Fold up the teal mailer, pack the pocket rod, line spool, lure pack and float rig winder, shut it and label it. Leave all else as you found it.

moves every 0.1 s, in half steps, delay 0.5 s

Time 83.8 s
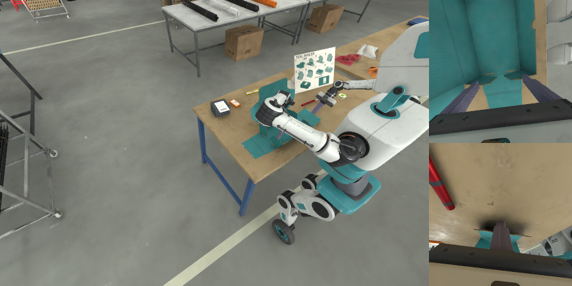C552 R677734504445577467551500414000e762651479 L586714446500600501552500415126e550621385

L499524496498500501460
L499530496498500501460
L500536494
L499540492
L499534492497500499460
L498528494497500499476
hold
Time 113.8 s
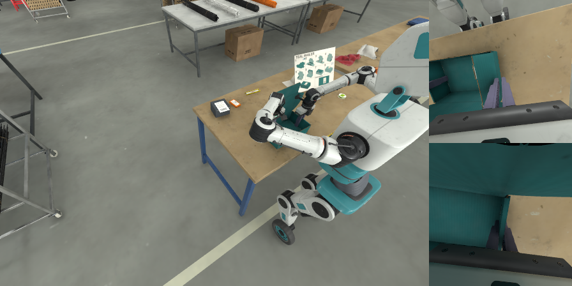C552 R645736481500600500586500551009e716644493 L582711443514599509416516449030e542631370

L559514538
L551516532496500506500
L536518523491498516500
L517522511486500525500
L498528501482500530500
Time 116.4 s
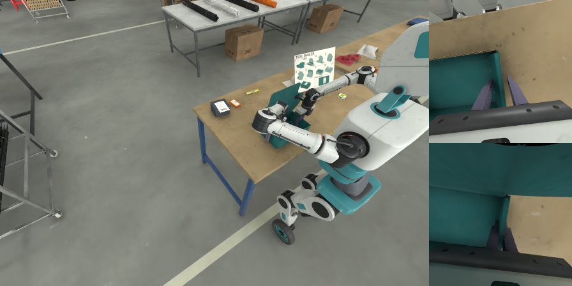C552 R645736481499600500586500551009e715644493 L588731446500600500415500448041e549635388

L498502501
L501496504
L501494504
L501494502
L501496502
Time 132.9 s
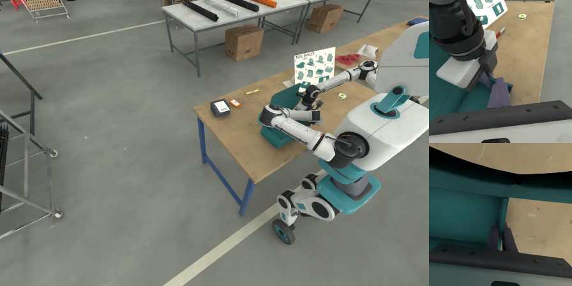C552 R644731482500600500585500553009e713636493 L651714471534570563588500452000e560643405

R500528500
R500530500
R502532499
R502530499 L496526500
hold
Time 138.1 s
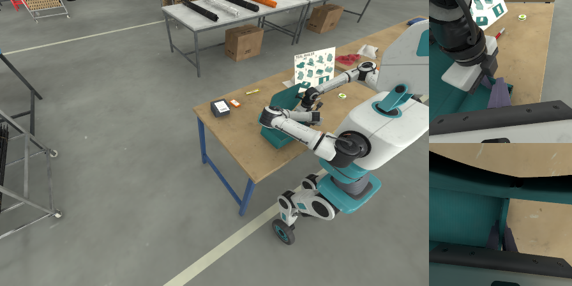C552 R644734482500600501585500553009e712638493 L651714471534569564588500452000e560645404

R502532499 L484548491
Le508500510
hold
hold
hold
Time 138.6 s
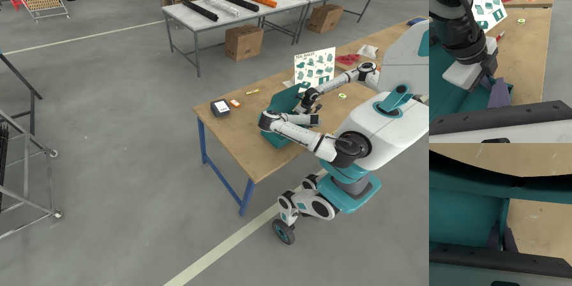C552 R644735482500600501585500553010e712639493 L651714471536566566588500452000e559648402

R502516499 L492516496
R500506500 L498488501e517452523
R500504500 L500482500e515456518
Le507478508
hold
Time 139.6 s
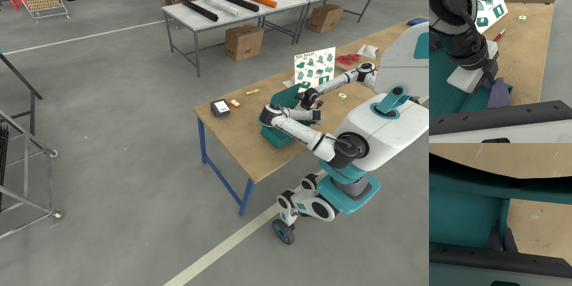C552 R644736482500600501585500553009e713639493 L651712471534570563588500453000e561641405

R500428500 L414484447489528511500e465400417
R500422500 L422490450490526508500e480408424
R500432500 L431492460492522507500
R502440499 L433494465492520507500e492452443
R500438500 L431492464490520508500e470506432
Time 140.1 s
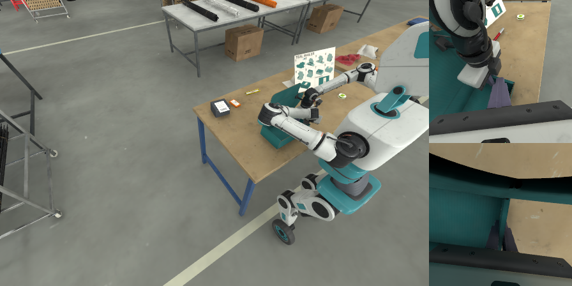C552 R644735482500600500585500553009e713638493 L643707467536573558584501446000e554628395

R498432501 L429492458490522508500e456548423
R498444501 L422492452490526508500
R500474500 L412492448489528511500
L426494455491524510500
R500502500 L464498477493514505500
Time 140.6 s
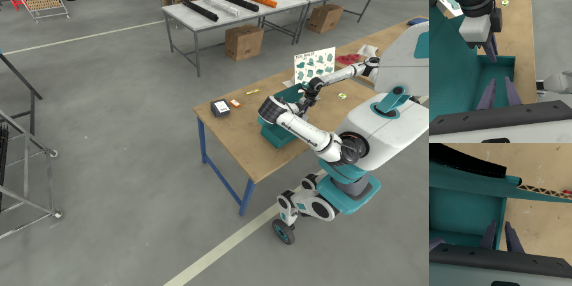C552 R644715482500600500585500553026e716628492 L622704455541580544571503429026e548614376

L491502493
L498502501
hold
hold
R545508522501526497533 L481502479498500505500
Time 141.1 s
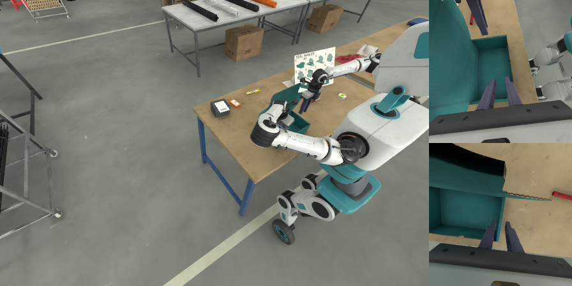C552 R644705482500600500585500553026e717625492 L602701443543586528554501416026e542623359

R590516541505552496500 L463502458493500511500
R607516545507560495500e591502491 L456502452492498514500
R603516547507562495500e582502486 L456504450492498514500
R594518552506562493500e575508484 L454504451492500512500
R587518561506560493500e565512484 L455502453492500512500
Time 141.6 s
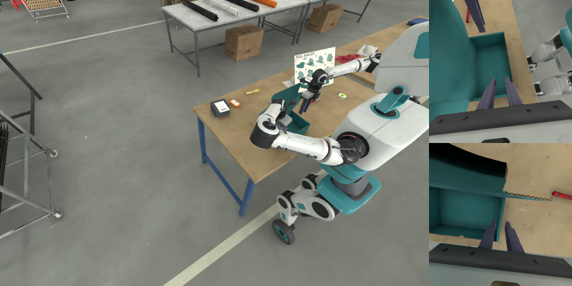C552 R645706483501600500586499551026e720625492 L601701442542587526553500415026e541623358

R571516576509560495500e543510488 L456502452492500512500
R553514591511560496500 L456502450492500512500e502516459
R538514601511560496500 L454504451490500512500e501520463
R530512608512560498500 L455504453490500514500
R529512611512560498500 L456502452492500514500
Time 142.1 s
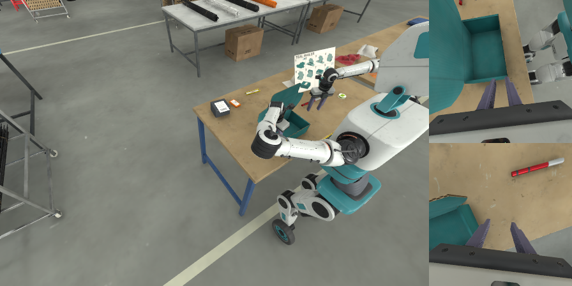C552 R672710497506600504600494495059e743627488 L589702429532593521553501415026e541624345

R529512611514560497500 L456502450492500512500
R526514610514558497500 L454502451492500512500
R524512602514554497500 L458502456492500512500
R513506563510534498500 L475500473
L493500492497500503500
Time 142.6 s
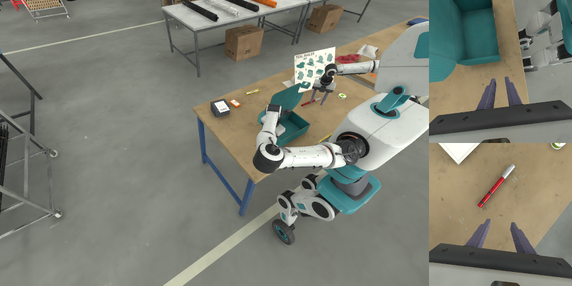C552 R685714524513599507580494440059e742630489 L577703415520597514554501416026e542629333

R499500503
R498500501
hold
hold
hold
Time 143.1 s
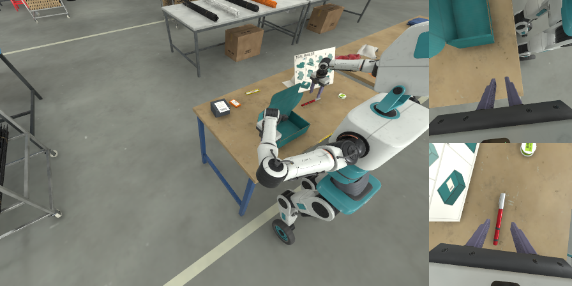C552 R692717547519598509545499411059e733633492 L567703405512599509554501416026e544632326

hold
R500532500
R500564500
R503574501
R503566503
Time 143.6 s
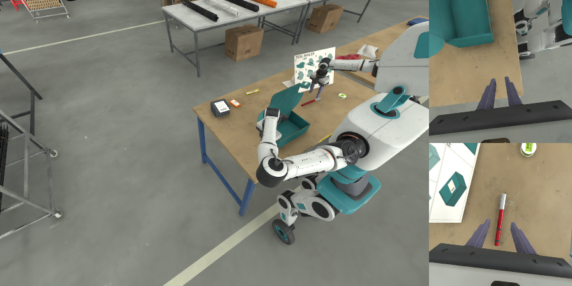C552 R691717547519598510546500411059e733633492 L567703405512599508554500416026e544632326

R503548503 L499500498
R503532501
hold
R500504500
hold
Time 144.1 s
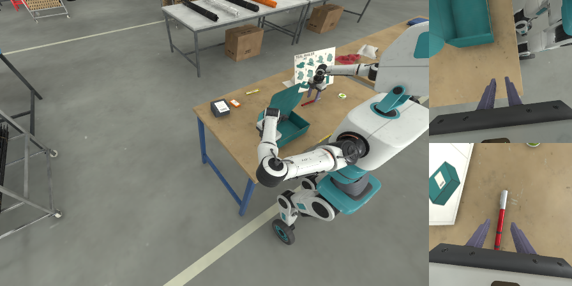C552 R692731547519598509546500411059e731640492 L567703405512599508554500416026e544632326

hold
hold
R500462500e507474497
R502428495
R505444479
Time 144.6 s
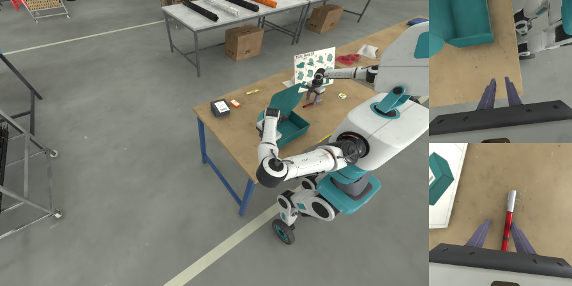C552 R692735547519598510546500411059e730642493 L567703405512599508554500416026e544632326

R509486467
R509528478
R506552493
R504550500
R503532501
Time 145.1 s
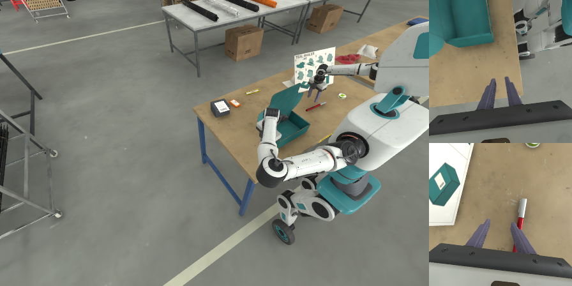C552 R693725545518598510546500411059e734636492 L567703405512599508554500416026e544632326

R503516501
hold
hold
hold
R497456497500496500500
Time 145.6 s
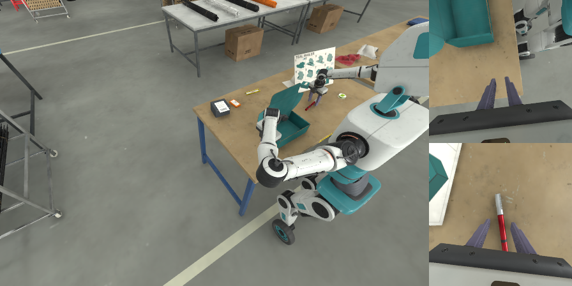C552 R694735542519598510546500411059e735639492 L567703405512599508554500416026e544632326

R495422493500488500500
R488436485500468500500
R486476480498454501500
R491522488498466501500
R499556498499486498500e491514504
R503560503
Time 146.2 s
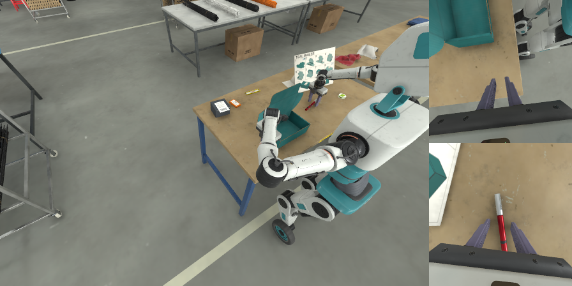C552 R694729542518598511549500413059e737636491 L567703405512599508554500416026e544632326

R503542503500500500500
R503522501
R500506500
hold
hold
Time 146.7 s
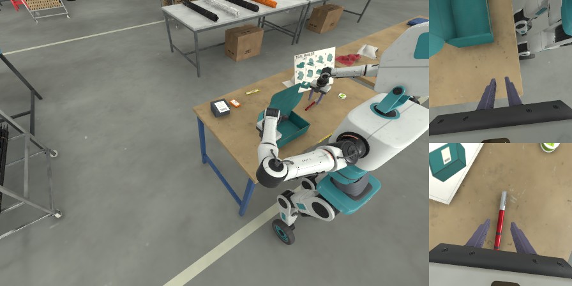C552 R692731539516598514569499428059e739637491 L567703405512599508554500416026e544632326

hold
R500500500500500500460
R500500500500500500460
R500500500500500500460
hold
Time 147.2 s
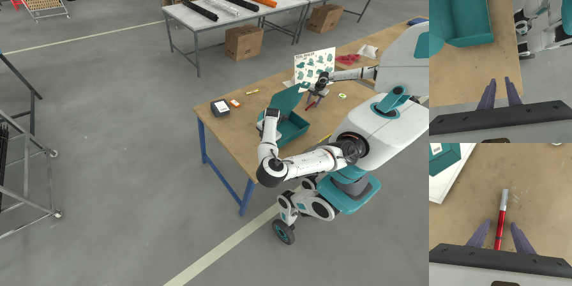C552 R692735540515598514569500428059e738638491 L567703405512599508554500416026e544632326

hold
R500500500500500500462
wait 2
R500496500
R500478500
R500454500
R500432500
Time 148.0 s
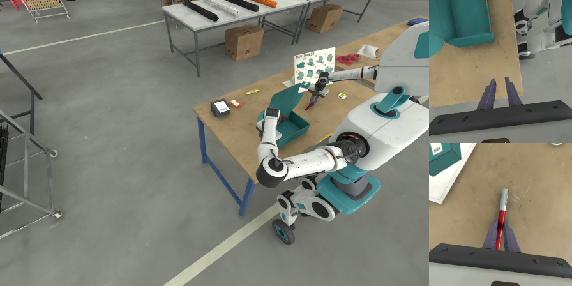C552 R692735540515598514569500428016e738638491 L567703405512599508554500416026e544632326

R500428500
R500454500
hold
hold
R500500500
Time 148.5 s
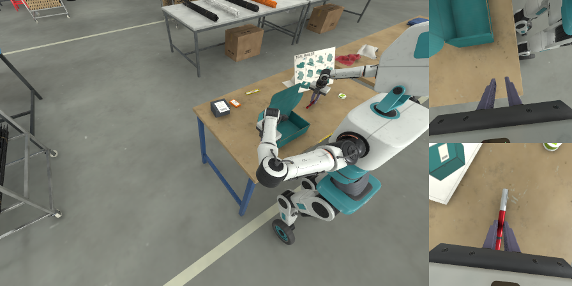C552 R692726540515598515569500428016e741635490 L567703405512599508554500416026e544632326

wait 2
R477488455500502500500
R455474410500504500500e503480497
R449468393500506500500e497474497
R448470391498506501500e487478500
R446472392498506501500e475478503
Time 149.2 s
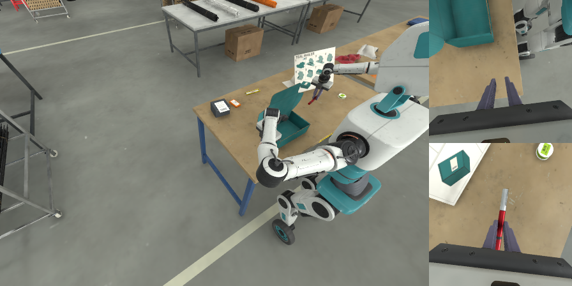C552 R692720540515598514569500428016e742633489 L567703405512599508554500416026e544632326

R446470392498506501500
R448470391497506499500 L500500500
R449470393499506498500
R447470394500506500500
R445472394498506501500e432472502
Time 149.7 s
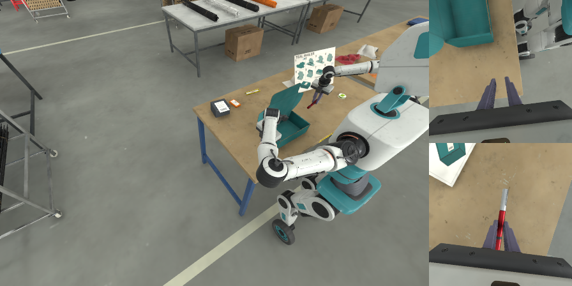C552 R680714515515598514566501425016e740627489 L567703405512599508554500416026e544632326

R442478402498506501500e416472498
R432486415498506501500e405478493
R414500436498506501500
R397512460498506501500
R387520472498506501500
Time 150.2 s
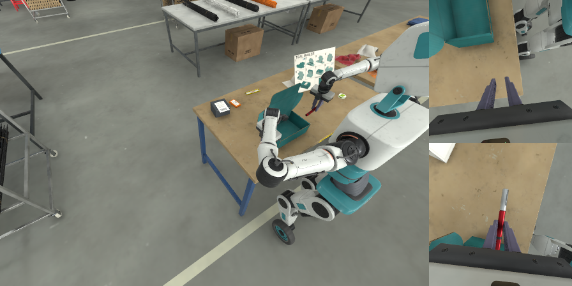C552 R666705486516598514562501421016e724620490 L567703405512599508554500416026e544632326

R383526480501506502500
R382528482501504502500
R389526484501504504500
R430516490
R476504498
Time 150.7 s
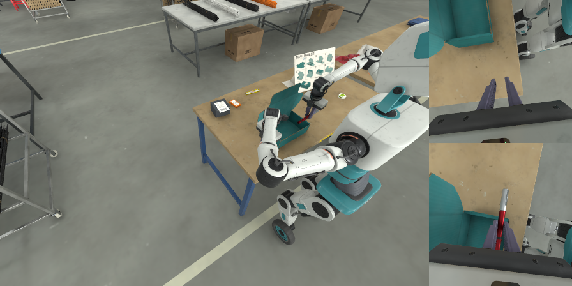C552 R643705468518598512557499418016e695620486 L567703405512599508554500416026e544632326

hold
hold
hold
hold
R505532509
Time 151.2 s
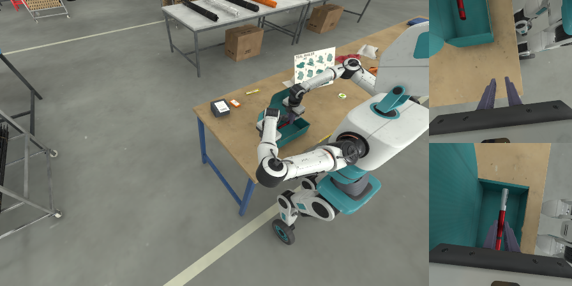C552 R618710463518598511554500416016e675626478 L567703405512599508554500416026e544632326

R510566515500498500500
R509574518
R506568515500498500500
R504562511
R504554509
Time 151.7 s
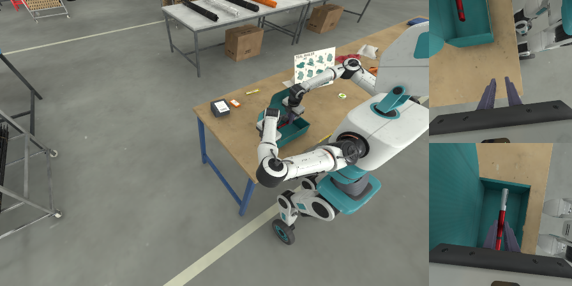C552 R618711464517598511554500416016e675627479 L567703405512599508554500416026e544632326

R503540507
R501524504
R501510502
R501502502
hold
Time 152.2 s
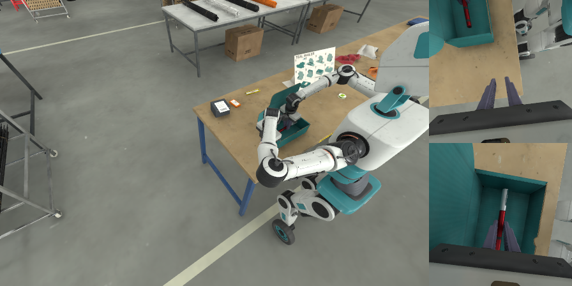C552 R620730468518598511555500416016e675638480 L567703405512599508554500416026e544632326

hold
R500500500500500500510
R500500500500500500508
hold
hold
hold
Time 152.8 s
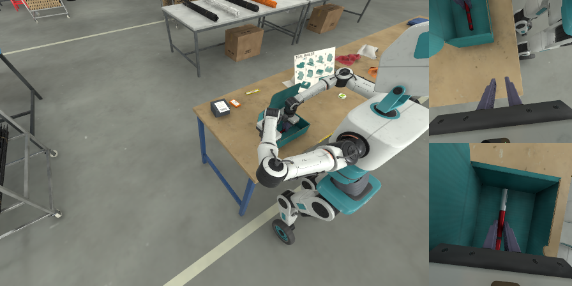C552 R620735468517598511555500416016e675640480 L567703405512599508554500416026e544632326

hold
R499490498e499486498
R498470494
R496446491
R495426487
R494418485
R494414483
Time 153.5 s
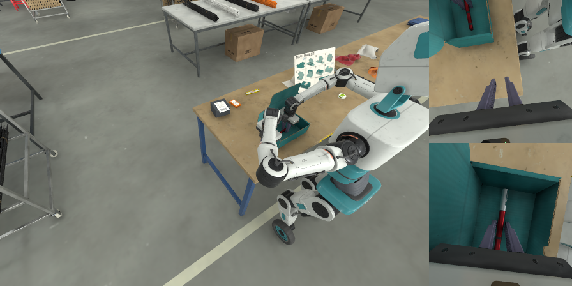C552 R620735468517598511555500416024e675638480 L567703405512599508554500416026e544633326

R497434486
R500470494
hold
hold
hold
